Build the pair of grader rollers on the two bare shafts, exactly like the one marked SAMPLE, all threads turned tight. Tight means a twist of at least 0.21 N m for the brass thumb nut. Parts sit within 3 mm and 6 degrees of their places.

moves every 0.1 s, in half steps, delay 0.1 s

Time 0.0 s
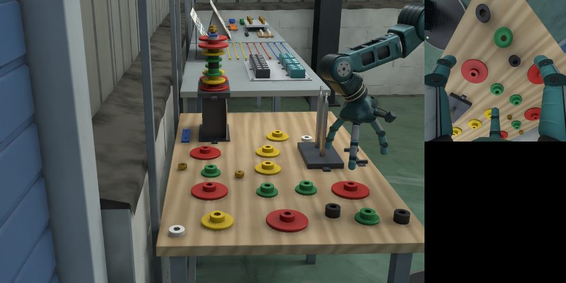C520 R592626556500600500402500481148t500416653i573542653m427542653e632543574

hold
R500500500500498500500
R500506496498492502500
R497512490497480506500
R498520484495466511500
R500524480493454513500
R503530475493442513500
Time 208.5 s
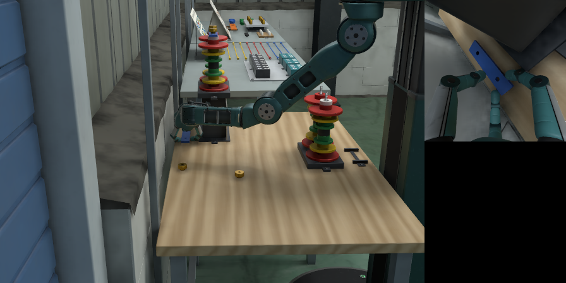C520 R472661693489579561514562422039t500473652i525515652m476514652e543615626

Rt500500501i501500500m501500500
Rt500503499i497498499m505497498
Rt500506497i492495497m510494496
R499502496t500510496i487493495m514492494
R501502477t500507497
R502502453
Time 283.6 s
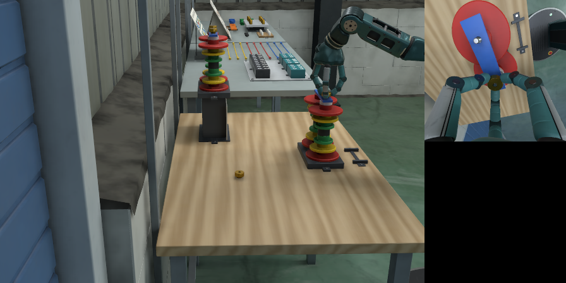C520 R590606638499600499550499413023t500481651i517510650m482511652e662568612

R500498500500612500500t500503499i496498498m505497498
R500498500500604500500t500499500i501500500m499500500
R500498500500566500500t500498500
R498498501499518498500i501500500m499501500
R498500501499460498500t500499500
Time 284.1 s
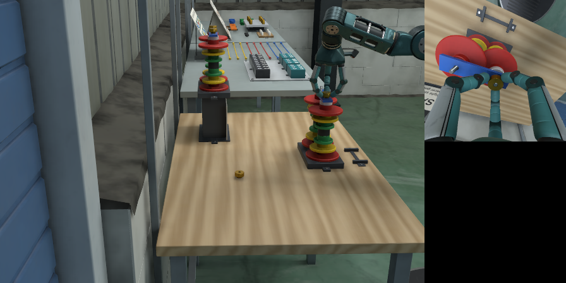C520 R590606638499600499483499401028t500478651i519511651m479512652e652563612

R500500500500414500500
R502500499501392502500
R503500501501388502500t500500501i503502501m502499500
R501500502501388502500i499499500m504498498
R500500500501396504500t500507497i490495496m512493494
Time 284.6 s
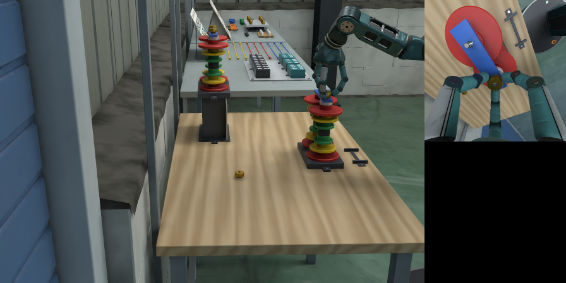C520 R591606638500600499560499420029t500478652i520512651m479512652e661567612

R500500500501434504500t500514494i482490491m519489490
R501500502501482502500t500515493i482490491m520489490
R501500502500540500500t500511495i487492493m516491492
R501500502499586498500t500512494i485491492m518489490
R500500500497608499500i484491491m519489489
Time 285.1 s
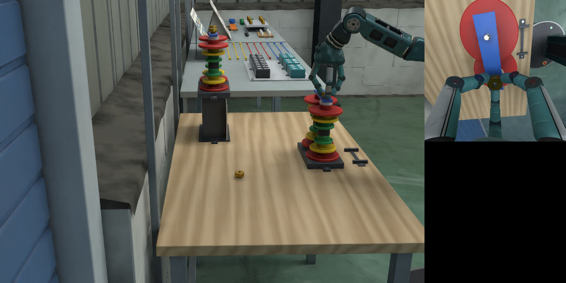C520 R590606638499600499566500425023t500480651i517510650m482510651e664568613

R500500500499612498500t500510496i488493494m515491493
R501500502499612498500t500503499i496498498m505497498
R501498502500604500500t500499500i501500500m499500500
R499498503500566500500t500498500m499501500
R499500503499518498500i501500500
